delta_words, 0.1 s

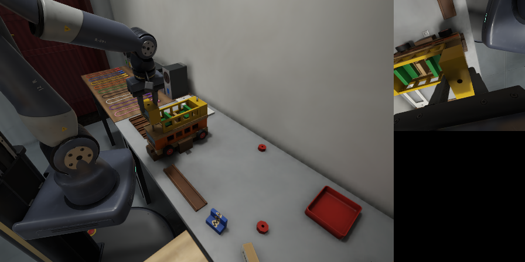R -180 355 601, -10 99 14, -80 1 -59, 39. Base. Camera 594, -1 62 79, 100 2 0

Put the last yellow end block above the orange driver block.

R left 1 down 10 tipaway 0 close 9 B500500500
